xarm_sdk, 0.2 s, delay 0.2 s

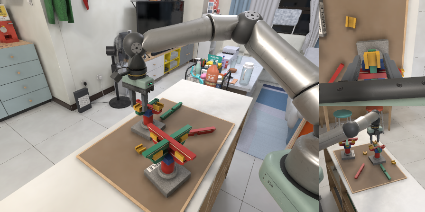R 492 -343 928, 0 1 -100, 69 -72 -1, 44. Camera 524 233 1283, -16 -84 -53, -98 18 1
arm.set_servo_cartesian([492.2, -343.4, 928.2, -179.6, 0.0, 43.5])
arm.set_gripper_position(342)

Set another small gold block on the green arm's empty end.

arm.set_servo_cartesian([496.9, -324.3, 994.8, -179.6, 4.5, 40.5])
arm.set_gripper_position(366)
